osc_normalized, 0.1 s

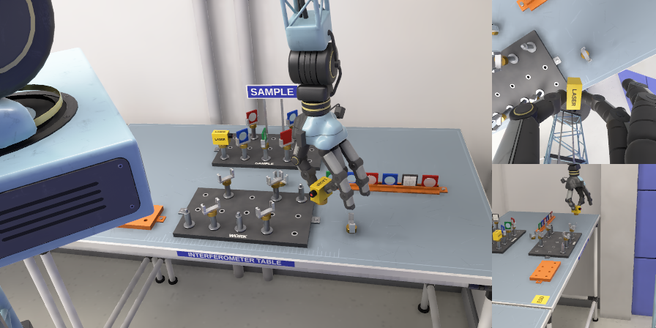R 597 244 170, 2 -5 -100, 34 -94 5, 20, tips 0 -23 175, 30 94 176, 0 20 177, -30 95 176. Base. Camera 131 -454 737, 33 79 -52, 90 -43 -10

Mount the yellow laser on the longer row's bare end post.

[-0.058, 0.047, 0.001, 0.000, -0.002, 0.109, 0.93, 0.000, 0.000, 0.000, 0.000, 0.000, 0.000, 0.000, 0.000, 0.000, 0.000, 0.000, 0.000, 0.000, 0.000, 0.000]
